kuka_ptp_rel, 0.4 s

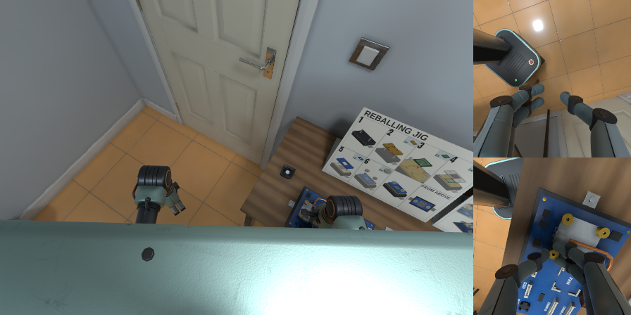R joints -27 9 103 8 -77 9, 253 -280 47, 0 0 -100, 99 -13 -1, 4, tips 0 -12 145, 12 9 146, -12 10 146. L joints -18 -3 104 -4 -88 -140, 306 231 82, -3 3 -100, 77 64 -1, 24, tips 0 21 145, 12 -20 147, -12 -20 146. Torso joints 932. Base. Camera 112 1 872, 44 1 -90, 3 -100 0

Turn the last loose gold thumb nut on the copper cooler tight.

R: PTP_REL {A1 0.14, A2 -0.30, A3 -0.06, A4 -0.13, A5 0.08, A6 48.76}
R: GRIP(0.0)
L: GRIP(24.0)
